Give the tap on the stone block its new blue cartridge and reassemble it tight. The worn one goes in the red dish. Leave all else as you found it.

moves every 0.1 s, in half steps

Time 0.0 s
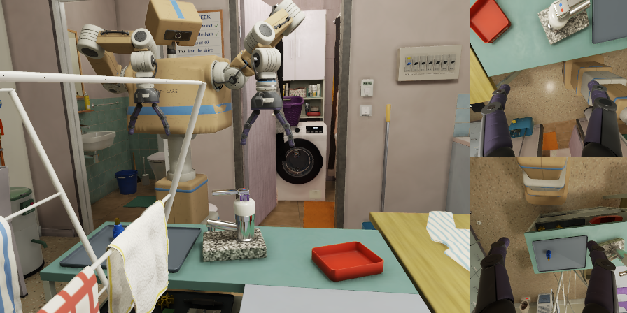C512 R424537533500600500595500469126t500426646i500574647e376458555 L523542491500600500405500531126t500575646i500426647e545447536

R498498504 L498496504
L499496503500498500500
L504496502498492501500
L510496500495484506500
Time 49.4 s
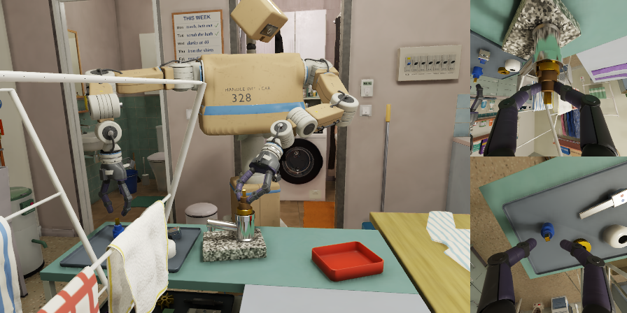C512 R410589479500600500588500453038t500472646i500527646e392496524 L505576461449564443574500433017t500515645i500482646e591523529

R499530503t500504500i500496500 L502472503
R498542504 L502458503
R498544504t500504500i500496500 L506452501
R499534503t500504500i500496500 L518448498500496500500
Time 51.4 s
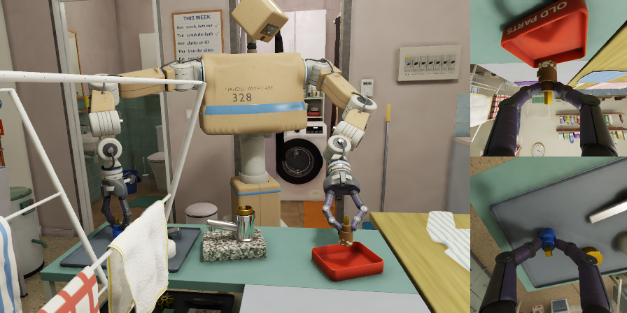C512 R409600479500600500588499453017t500483645i500517647e394501522 L566587435489564424599500486017t500516646i500482646e607526534

Lt500494498i500511496
L501498504t500496499i500509497
hold
R502496503 L502498503
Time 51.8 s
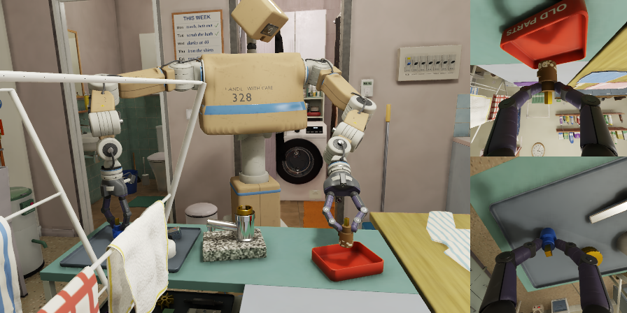C512 R409600479500600500588499453017t500483645i500517647e394501522 L566587435489564424599500486018t500516646i500482646e607526534

R502486503 L501506502t500495498
R501472502501496502500 L499516503
R501448502500474500500 L502526503
R504428502500450500500 L504536502
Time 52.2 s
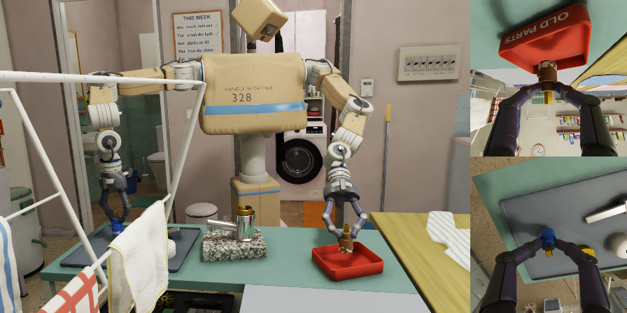C512 R409593479500600500594500465017t500483645i500517647e392498523 L566593435489564424599500486018t500516646i500482646e605527534

R513410501500426500500 L504536502
R523404499500410500500e500458493 L503532505t500493498i500511496
R553422493502402499500e520450472 L502522503t500495498i500509497e477504501
R580446486501400502500e542446452 L502514503t500496499i500507498
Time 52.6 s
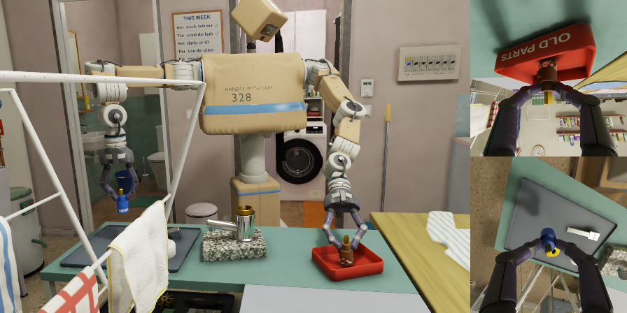C512 R417576477501600500595499531017t500483645i500517647e392489523 L566600435489564424599500486018t500516646i500482646e600530534

R597464482501404502500e551458443 L502510503t500499499i500502499
R604474482501408502500e563468440 L502506503t500501500i500499500
R608482484502412499500 Lt500503500i500497500
R611482482502410499500 Lt500505500i500495500
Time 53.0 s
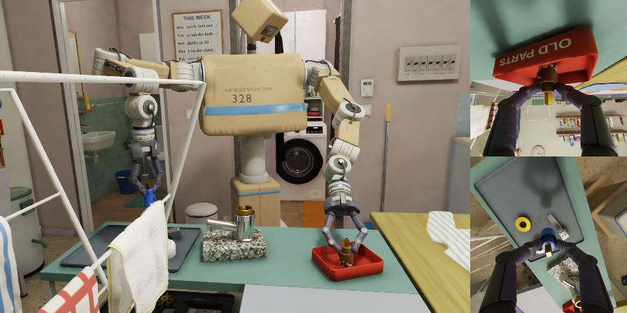C512 R439571473500600501553500585017t500483645i500517647e404482511 L566601435489564424599500486022t500519646i500480646e598531534

R612480479499408498500 Lt500512500i500489500
R607482483499410498500 L502496506t500512500
R607482483500412500500 L502484513t500506500i500496500
R610480483500410500500 L504470524
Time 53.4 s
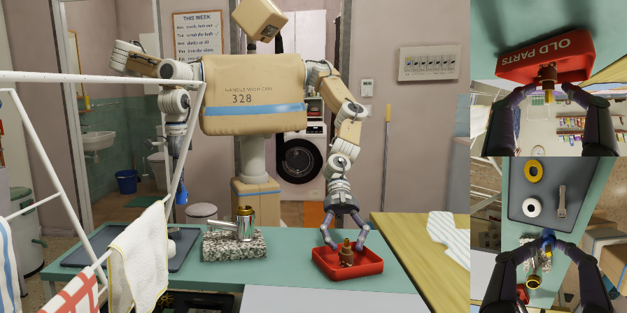C512 R462568468499600501488499599017t500483645i500517647e422478501 L566600436489564424599500486042t500530646i500472646e601531535

R607480483501412497500 L507456532
R610482483501408497500e606480478 L506440537500500500500t500499500
R607488483499408498500 L504428541
R609492482497404499500 L500418546498502501500t500506500i500493500
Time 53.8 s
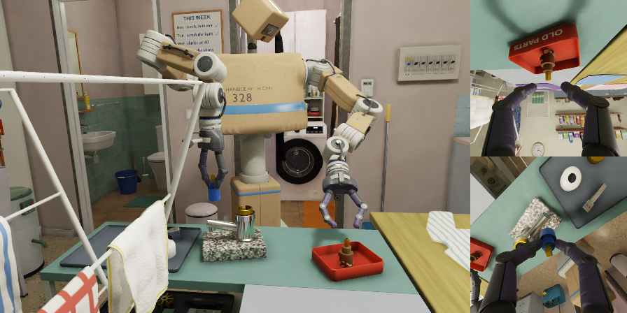C512 R486565464500600501427499568017t500483645i500517647e445474496 L567587444489564424599500486040t500529646i500472646e614528538

R598502484500408500500 L477434555497512502500t500515500i500485500
R587508486500412500500 L450452561492520503500
R567510488499430498500 L428478561489526505500i500490500
R543508492498452497500 L414498559487532506500e504508509
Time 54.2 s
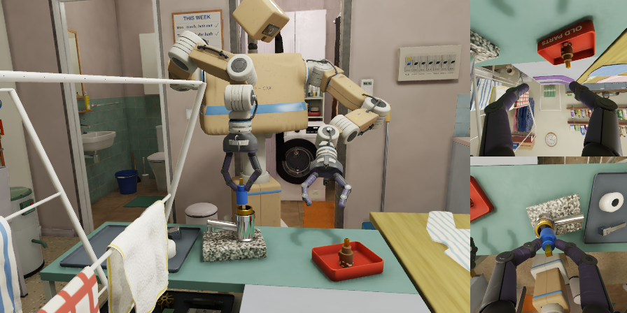C512 R503567460499600501402499518017t500483645i500517647e467475497 L556579457475559423596502471068t500543646i500458647e622528542

R518504498499476498500 L410506556487532506500
L409508558487532506500
R498498504497500499500 L413510557487532506500
L413510557486534507500
